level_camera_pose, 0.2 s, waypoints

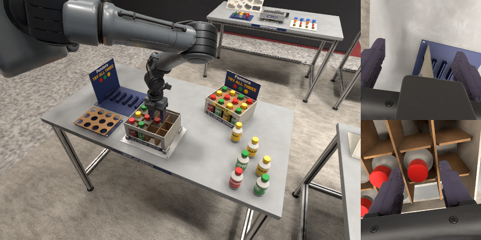R -102 694 751, 0 100 0, 91 0 -42, 50. L -410 541 1312, 4 100 5, 93 -2 -36, 94. Base. Camera 826, 1 68 73, 100 -1 0
R474674438500600500591500458050 L398635578504600505593498464094 B500500500

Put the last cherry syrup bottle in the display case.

R480669433500600500591500458050
